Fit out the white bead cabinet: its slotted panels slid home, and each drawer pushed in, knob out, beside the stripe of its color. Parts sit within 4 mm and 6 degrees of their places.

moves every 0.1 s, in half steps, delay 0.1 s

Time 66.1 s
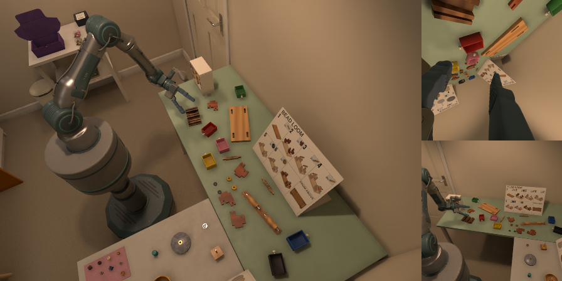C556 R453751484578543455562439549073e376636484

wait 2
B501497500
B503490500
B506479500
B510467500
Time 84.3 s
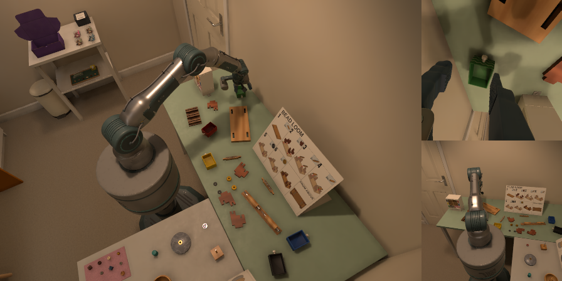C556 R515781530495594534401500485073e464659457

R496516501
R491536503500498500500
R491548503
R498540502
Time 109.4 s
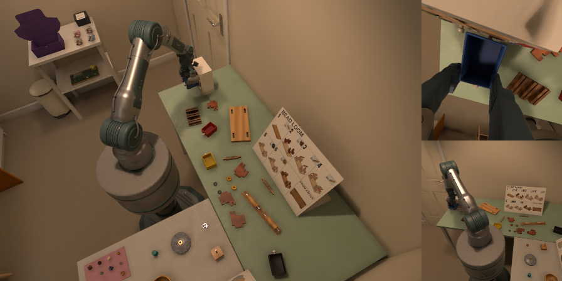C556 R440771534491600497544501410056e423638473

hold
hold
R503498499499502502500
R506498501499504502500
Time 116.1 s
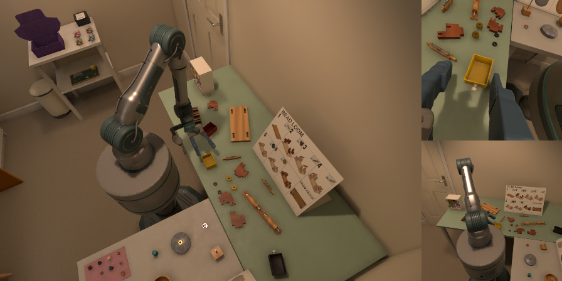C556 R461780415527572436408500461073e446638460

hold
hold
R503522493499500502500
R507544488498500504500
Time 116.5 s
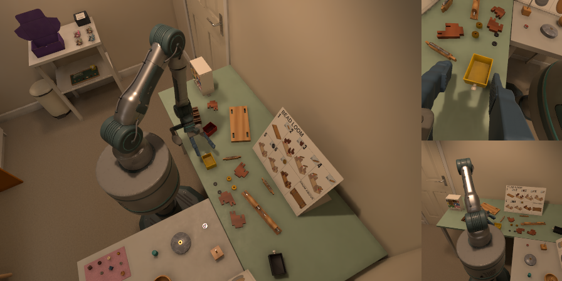C556 R460780415527572436408500461073e446638460

R509552489498500504500
R509538495
R505520498
hold
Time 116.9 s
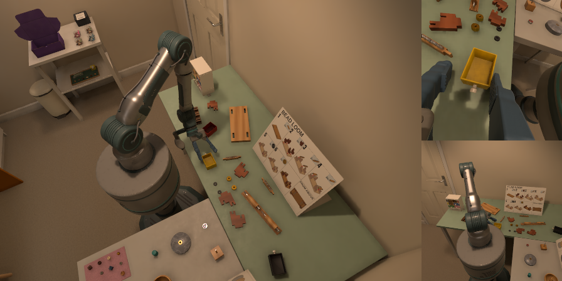C556 R462789413525572435408497461073e451647462

hold
R498498499500500500460
R498498499500500500460
R498498499500500500460
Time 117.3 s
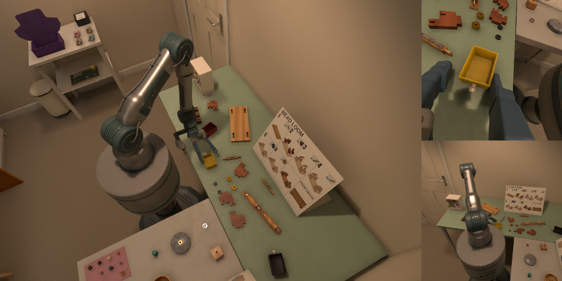C556 R462790413525572435408497461073e452648462

hold
R498498499500500500460
R498498499500500500490
R498494499500500500490
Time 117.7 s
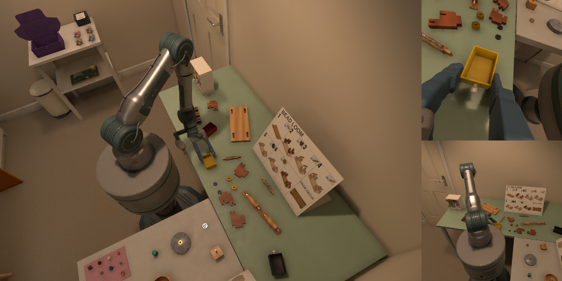C556 R462790413525572435408497461055e452648462

R500470500500500500490
R501440498
R499416497
R497410497
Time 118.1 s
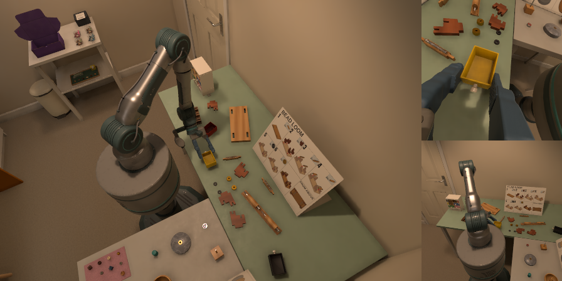C556 R463782413525572436408497461055e450642460

R497438497500500500500
R499474497
hold
hold
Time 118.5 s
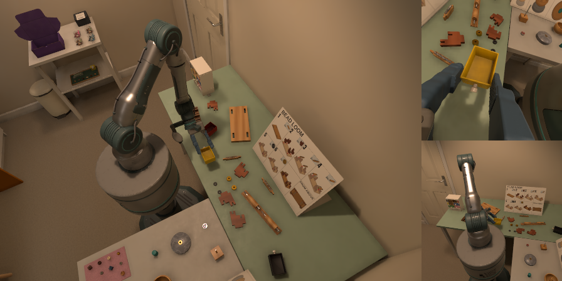C556 R463772413525572436408497461055e445630453

R498498499
R504500520500490500500
R514502555502476501500
R523506591503462504500
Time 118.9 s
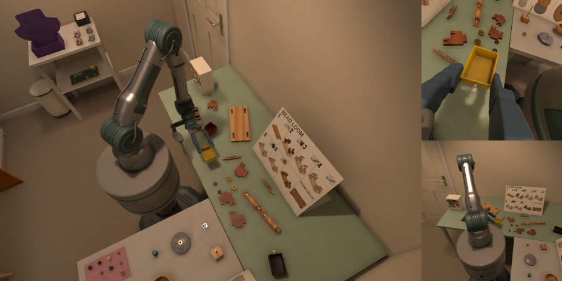C556 R464773415527572437410497457055e445630454

R522506610503452504500
R518504619503448502500
R510502623503448502500
R503500622503450503500
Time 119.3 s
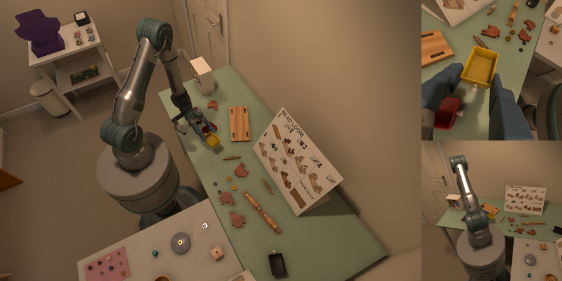C556 R468774438544574449428496431055e435631461

R496500623501450502500
R488498623501452502500
R480496622500452500500
R474492620502452499500
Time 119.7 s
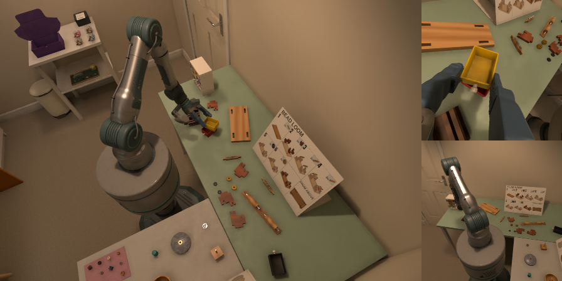C556 R467774463557575467455494411055e424632467

R467490618502452499500
R461488616500454500500
R454488614500456498500
R447488609500456496500
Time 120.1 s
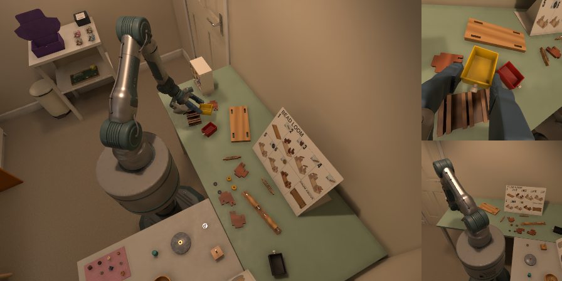C556 R460773487565574486486494401055e413632471

R441486607500456496500
R439484604500458496500
R438484602502460498500
R438488602502464498500
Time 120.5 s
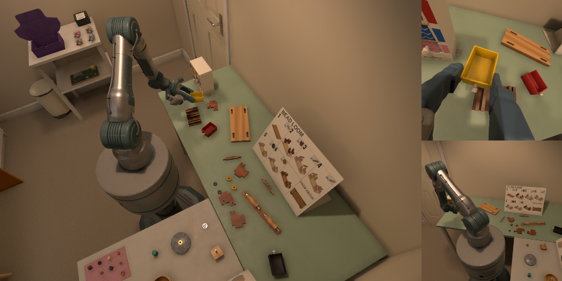C556 R448770509569572506515493401055e402633474

R442488605502466499500
R447492609504472499500
R456492612506478502500
R468494606507484505500
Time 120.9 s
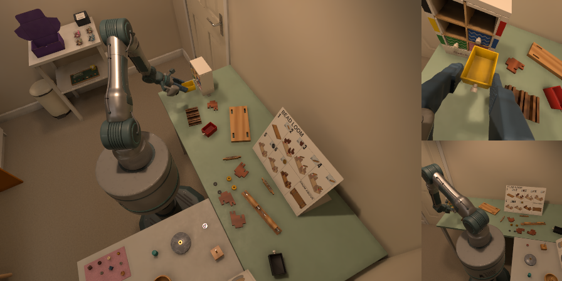C556 R438769528567572520535494406055e394635476

R480494594506488505500
R491494564506492505500
R496494530
R500496504
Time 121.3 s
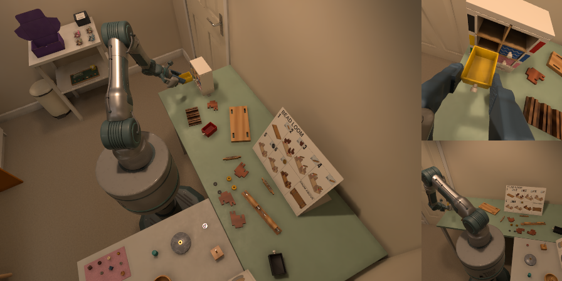C556 R432769548562573528543498410055e392640479

hold
hold
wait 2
R503496495
hold
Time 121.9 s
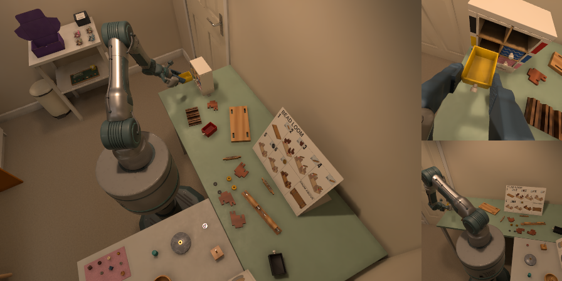C556 R432769548562573529543499410055e392640479

hold
hold
R516496503
R531496509
R533498510
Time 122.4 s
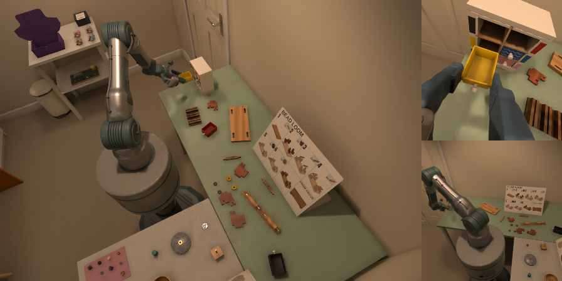C556 R433769548562573529543499410055e393640479

R521496506501498498500
R515496505
R513496504
R511498501
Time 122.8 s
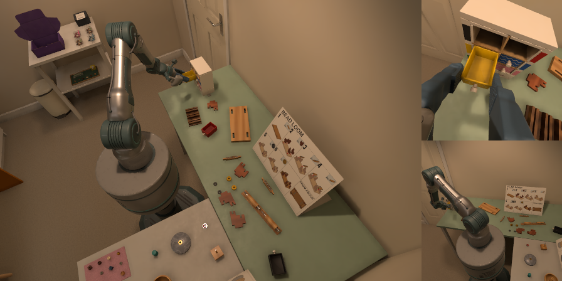C556 R438769550562573529544498410055e396641479

R505496498
hold
hold
hold
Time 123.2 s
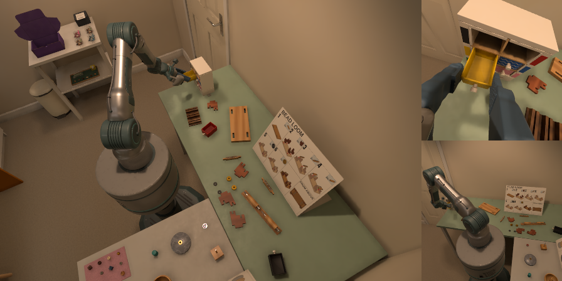C556 R440768551562573529544498410055e397641480

R508496502499500502500
R515496505
R524498510
R527498509
R530498511502500501500
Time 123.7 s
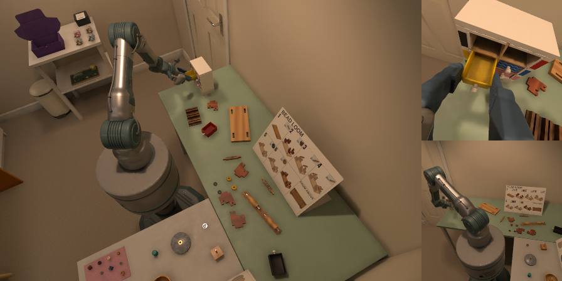C556 R443768552562573529544498410055e399641480

R529496510502500501527
R520496505
R508496502500500500500
hold
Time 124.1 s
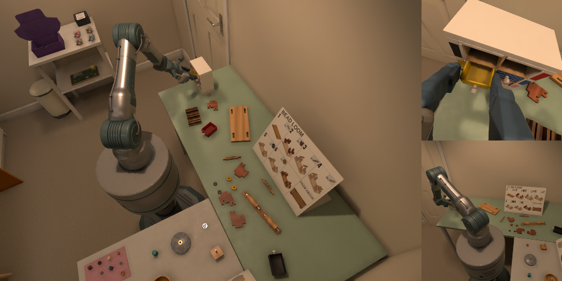C556 R448769555561573529544499410069e402643480

R497496496500500500508
R483498485
R468498475
R451498469
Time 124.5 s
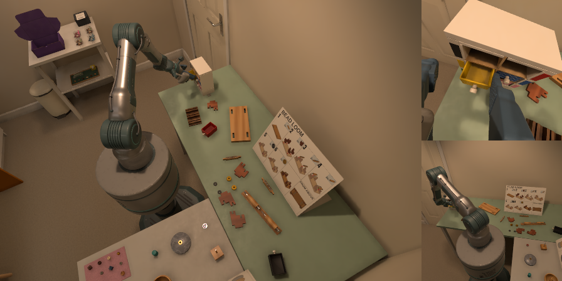C556 R448768555561574529544499410090e401642480

R444500474503502499500
R447508494
R460514518
R479520534
